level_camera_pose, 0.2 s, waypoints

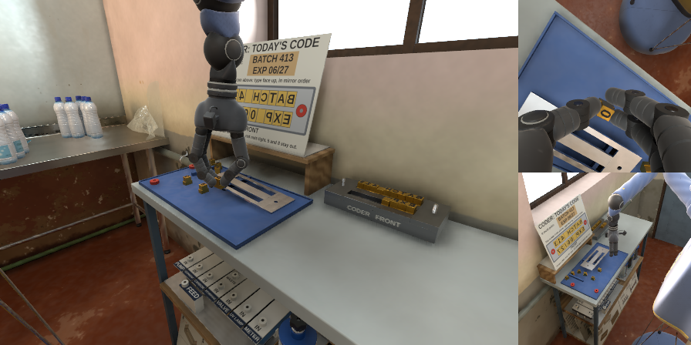R -96 223 544, -11 99 -1, -97 -11 21, 7, tips 0 -16 176, 15 10 176, -15 17 178. Base. Camera 320, -1 36 93, 100 2 0
R476556386489599499403489521007t500500500i500500500m500500500 B500500500

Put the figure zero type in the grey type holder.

R507555384490599511427486567000t500505498m500492497
